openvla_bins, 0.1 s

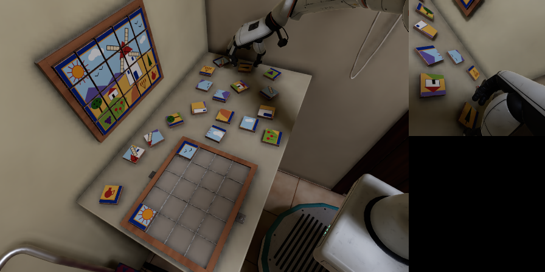R 177 -318 925, 10 40 91, -96 -19 19, 66, tips 21 23 177, 34 110 178, 9 110 178, -14 57 94, -30 56 85. Base. Camera 1437, -8 -60 -79

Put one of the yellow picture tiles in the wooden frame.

128 131 131 128 127 127 109 128 130 128 128 126 128 128 126 128 128 128 128 128 128 128 128 128 128
